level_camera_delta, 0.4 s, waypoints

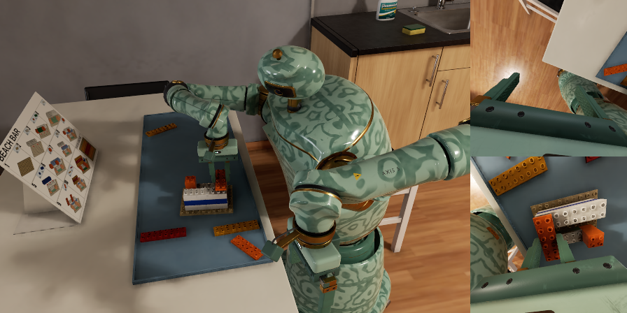R -76 696 914, 1 100 0, -100 1 -3, 31. L 109 599 458, 0 100 0, -29 0 96, 110. Base. Camera 792, -3 56 83, 100 5 0

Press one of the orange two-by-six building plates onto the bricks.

R500509499500500500470 L500499500 B500500500
